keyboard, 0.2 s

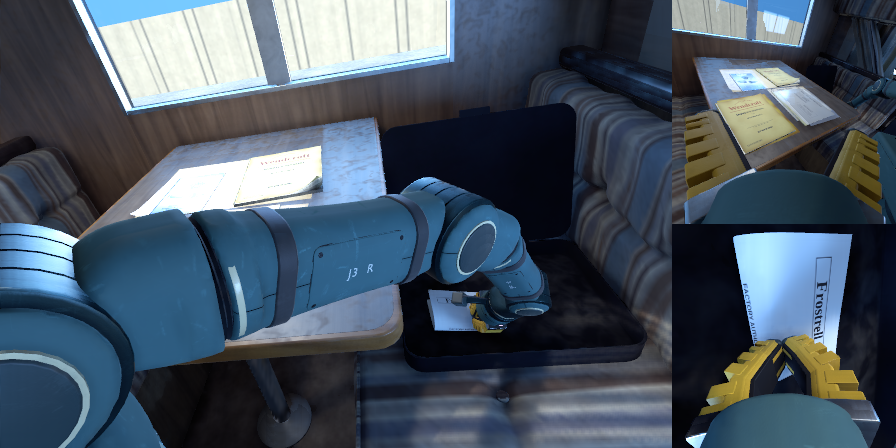R 210 664 570, -21 84 50, 4 -50 86, 0. L -710 152 278, 63 14 76, 78 -6 -63, 87. Camera 1148, -9 54 84, 99 17 0

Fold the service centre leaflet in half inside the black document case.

R> a1 r13 s3
